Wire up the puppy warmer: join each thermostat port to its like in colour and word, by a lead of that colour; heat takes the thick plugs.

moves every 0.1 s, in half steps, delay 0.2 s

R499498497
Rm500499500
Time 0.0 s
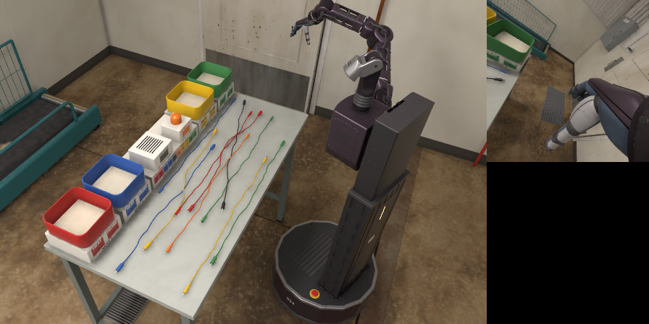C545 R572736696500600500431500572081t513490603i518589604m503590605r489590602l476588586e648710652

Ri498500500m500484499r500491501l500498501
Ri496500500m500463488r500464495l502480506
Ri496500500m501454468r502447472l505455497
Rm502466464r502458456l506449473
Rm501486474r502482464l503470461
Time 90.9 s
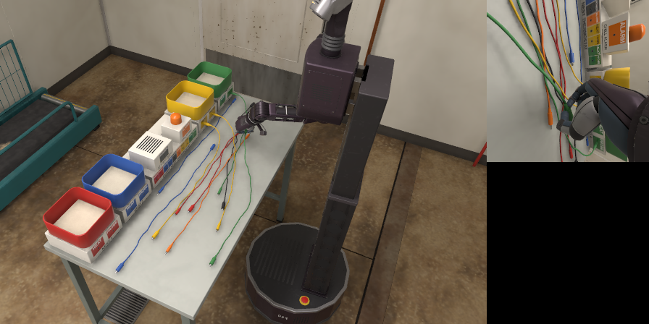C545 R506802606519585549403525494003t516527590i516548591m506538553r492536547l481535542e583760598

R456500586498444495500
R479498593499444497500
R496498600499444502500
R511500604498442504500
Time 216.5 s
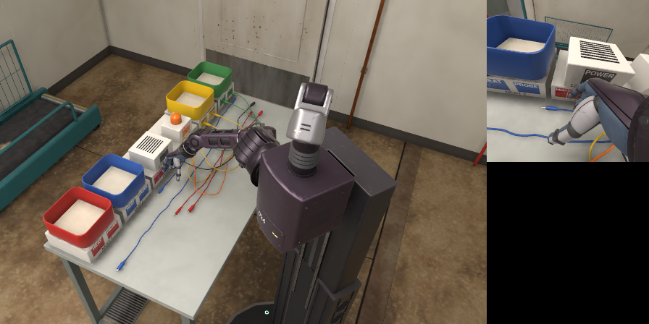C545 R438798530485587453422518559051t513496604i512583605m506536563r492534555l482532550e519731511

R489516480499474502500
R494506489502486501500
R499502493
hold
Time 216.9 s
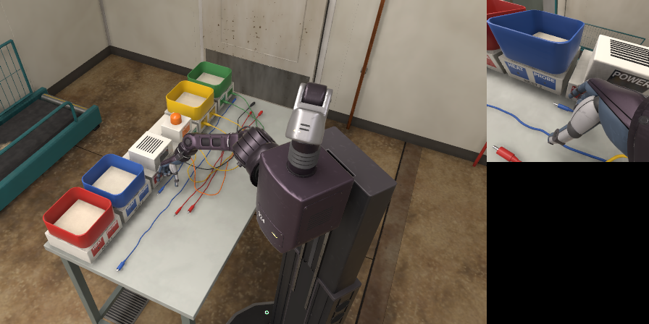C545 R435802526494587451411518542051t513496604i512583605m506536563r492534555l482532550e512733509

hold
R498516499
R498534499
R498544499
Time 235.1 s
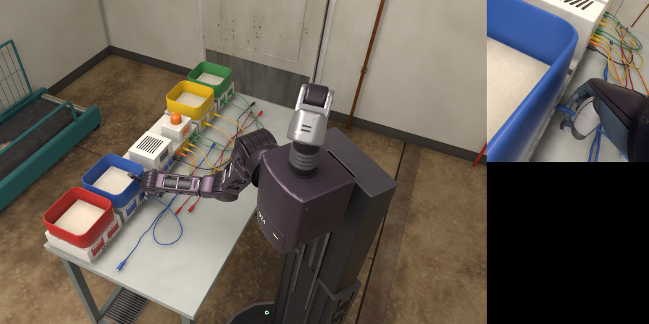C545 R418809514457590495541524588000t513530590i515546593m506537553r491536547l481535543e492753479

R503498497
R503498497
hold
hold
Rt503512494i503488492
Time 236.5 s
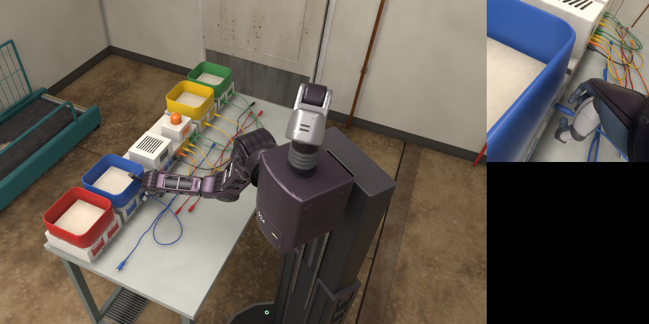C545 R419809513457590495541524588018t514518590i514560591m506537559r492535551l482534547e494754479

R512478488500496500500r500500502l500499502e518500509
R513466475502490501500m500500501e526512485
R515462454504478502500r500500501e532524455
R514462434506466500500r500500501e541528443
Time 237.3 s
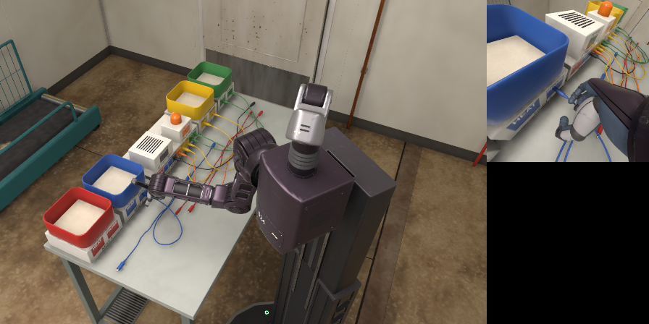C545 R422798494459590486507519598016t514519590i514559591m505537562r492533555l482533550e505759470

R471494414508440506500
R465496418508442506500
R465498418508442508500
R466498419506442507500e489490526
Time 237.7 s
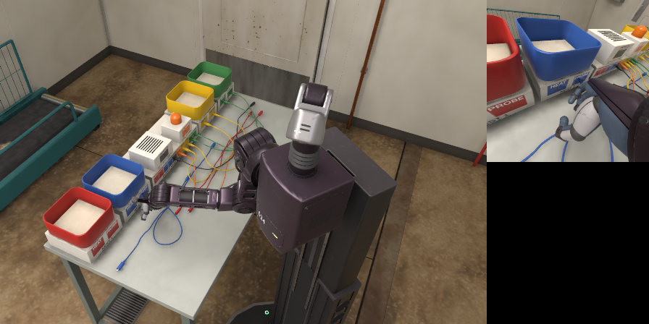C545 R417797480463590477472513595016t514519590i514559591m505537562r492533555l482533550e508758472

R471502419505442509500e486490529
R472506421503444508500
R474518422502446510500
R476530423502448510500
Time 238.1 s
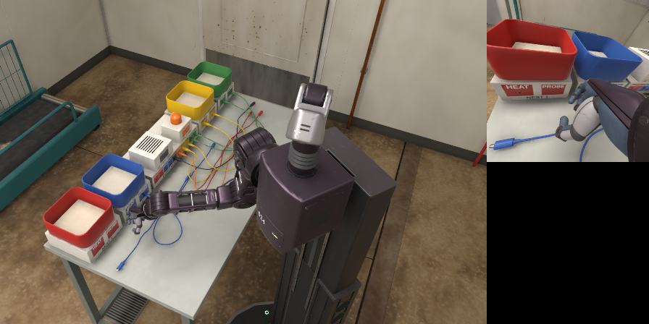C545 R411798464470590467437507577016t514519590i514559591m505537562r492533555l482533550e506757476

R480540427501452509500
R482544434501456507500
R485540446500464506500
R490530461500474504500
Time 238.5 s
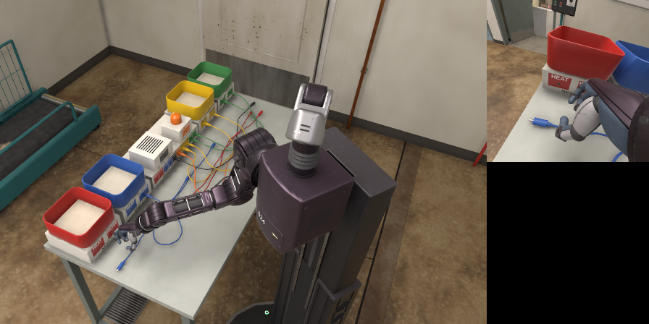C545 R407805449477589460415502553016t514519590i514559591m505537562r492533555l482533550e501756477

R495518476499484502500
hold
hold
hold
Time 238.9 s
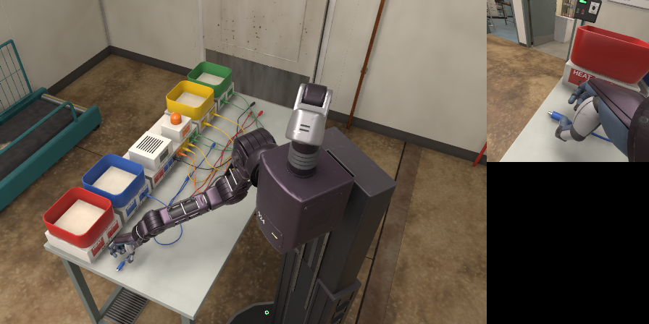C545 R406809444481588457409500541016t514519590i514559591m505537562r492533555l482533550e497755478

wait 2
R502516496t501505500i501495500
R502532494
R502538494i500495500
R501534498i500495500
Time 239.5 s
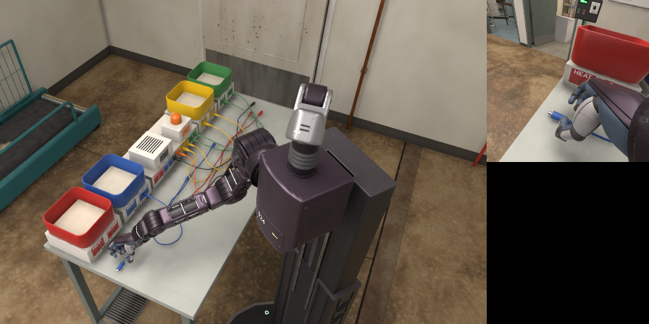C545 R406811443481588457409500541013t514522590i515557591m505537562r492533555l482533550e497755476

R503522499t500501500i500495500
R503510499t500502500i501495500
Rt500503500i501495500
Rt500503500i501495500
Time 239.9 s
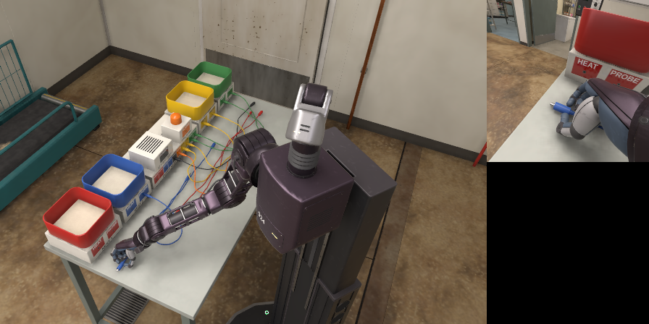C545 R406817443481588457409500541007t515525590i515551592m505537562r492533555l482533550e496756474

Rt500501499i500498499
Rt500506497i501494496m500500498r500501498l500501499
Rt501510495i502491494m500500497r500500497l501500498
Rt501509496i502492495l501500498
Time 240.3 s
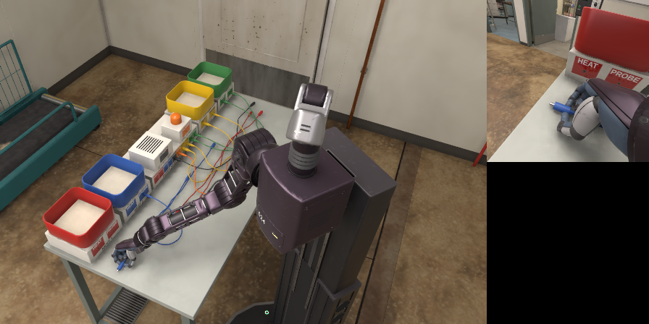C545 R406817443481588457409500541005t515526590i516548592m505537562r492533555l482533550e496756474

Rt501506498i500494498m500500497r500500498l501500498
Rt501505499i499495498r500500498l501500498
Rm500500497r500500498
Rr500500498l500500498
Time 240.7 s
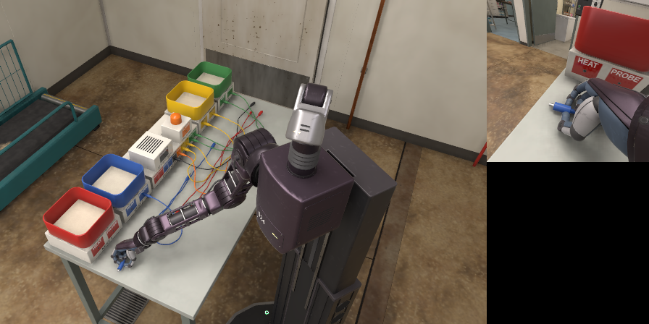C545 R406817443481588457409500541003t515527590i516548591m505537558r492534552l483533547e496756474

Rm500500498r500500498l500500498
R500494500t501507497i501493496m500500498r500501498
R502486501t501508497m500500498l500501499
R503468499i501492496m500501498l500501499
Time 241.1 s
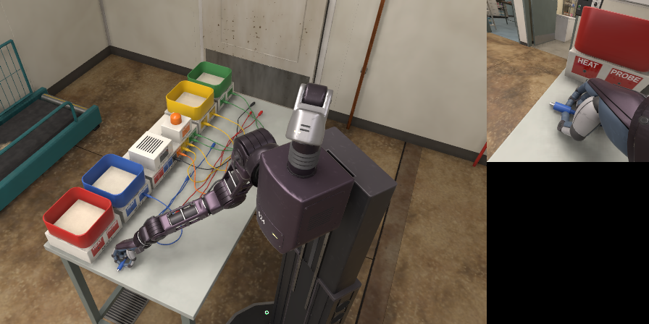C545 R406817443481588457409500541004t515527590i516548592m505537555r492533549l482533545e496756474

R506454492497500501500r500501499
R504442469492500499500e504494517
R501434444486498498500
R498432415482496497500
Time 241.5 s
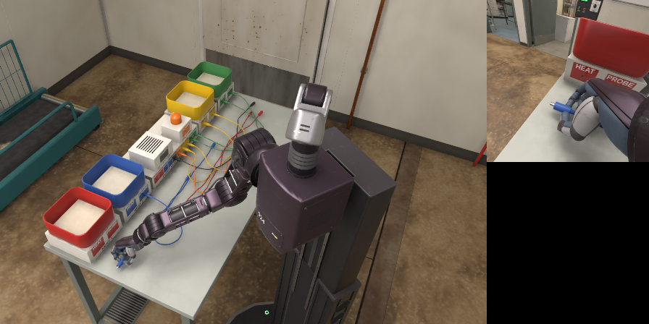C545 R407810443481588456409501541004t515527590i515548591m505538553r492535548l482534544e498755477

R496434394478496495500t502510496i502491496r499501499l500501499
R495436381476498495500t501509496i501492496
R494440374474498494500t502511495i502490494
R494450372474498494500t501509496i501492495
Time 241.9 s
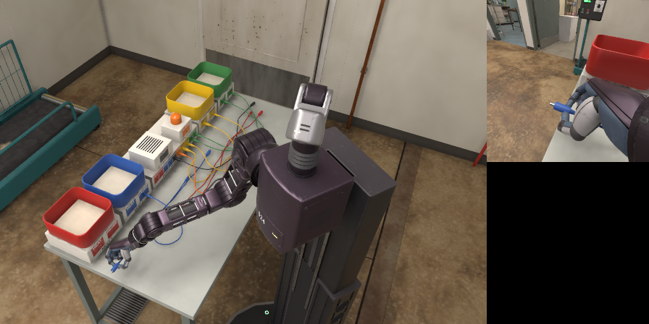C545 R406797425484582445408508539004t515527590i516548592m505538553r492535547l482535543e495757471

R493458370472498495500t501508497i501492496
R496468368472498495500e468500431
R495470366473498493500e457490441
R494474368473500493500t501509496e446482454
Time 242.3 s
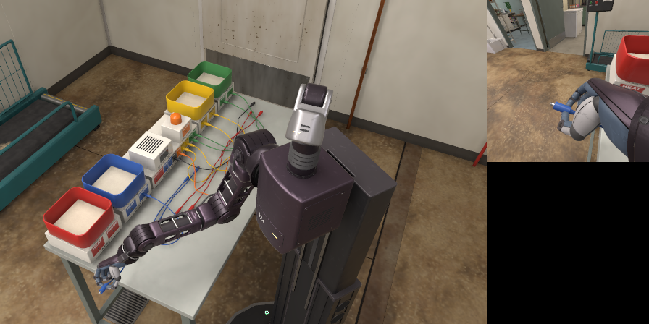C545 R405787400488571431408519536004t515527590i515548592m505538553r491536547l482535543e490758456

R494474372473502493500t501511495i502490494e446480454
R499482402470504490500t502513494i503489493e458484470
R502486438464506487500t502514493i503487492e477490486
R505498493459510485500t502515492i503486491e501500520
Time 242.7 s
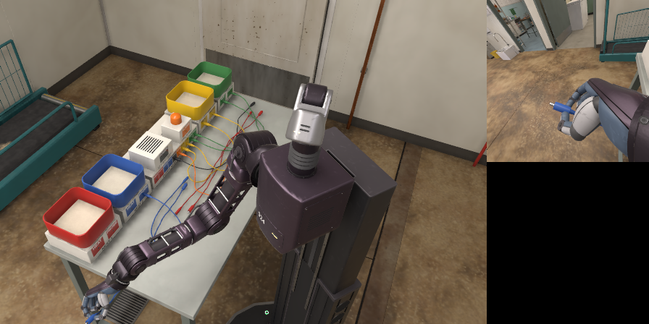C545 R404782374490558419410529531003t515527590i515547592m505538553r491536547l482535543e480755446

R508504538455514484500
R512506576457520484500t502510496i502490495m500500499
R514502597461526484500t501507497i501493496r500501500
R517496611470530488500
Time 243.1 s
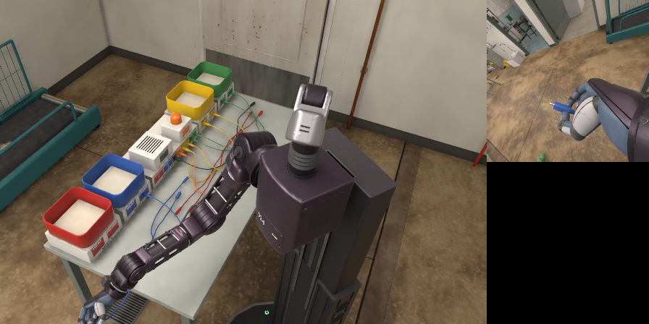C545 R405781374489534407416547527003t515528590i516547592m505538553r491536547l482535543e483756453

R521492623480536490500t501508496i501492495
R523490628492540492500t501511495i502490494
R523492633502542494500t502512494i503489493
R523498633512542496500t502514493i503487492m500500501e578504530
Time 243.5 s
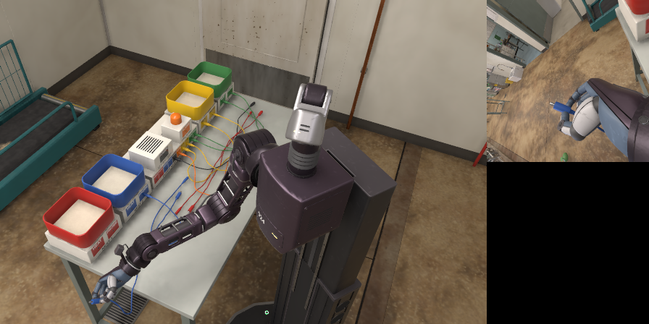C545 R407780396470518406428560535003t515527590i515548592m505538552r491536547l482535543e498759464

R525506634521542496500t502515492i503486491e570500525
R525512634527544492500t502517491i503485490e555494529
R523514633531544487500e546494519
R523520628533544483500e530492521
